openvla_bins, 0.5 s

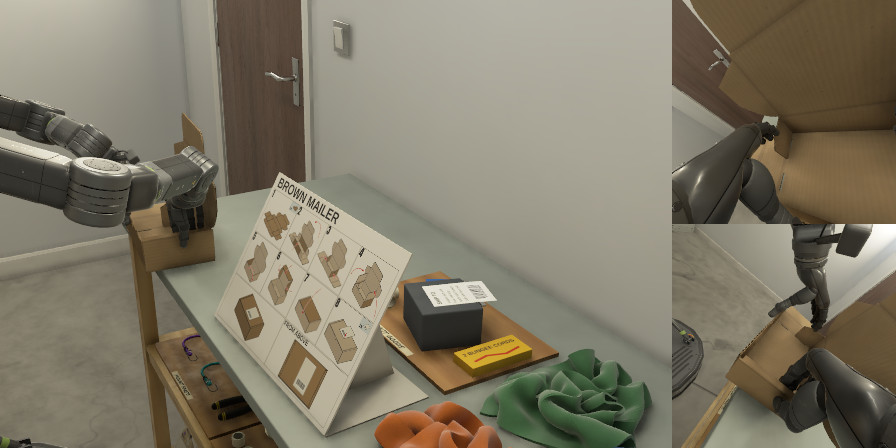R -330 35 1691, 2 91 42, -44 -37 82, 3, tips 16 35 121, 21 52 125, 5 52 123, -13 52 121, -27 51 109. L -432 -29 1825, 12 92 38, -53 39 -75, 96, tips 15 25 116, 21 -119 116, 4 -119 118, -13 -120 114, -28 -116 93. Base. Camera 1571, -1 -92 -39

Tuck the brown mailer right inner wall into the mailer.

128 120 128 128 128 128 0 128 128 128 128 128 128 128 128 128 128 128 128 128 128 128 124 103 115 133 148 131 255 128 118 133 130 128 130 128 140 134 128 140 134 128 138 135 128 128 128
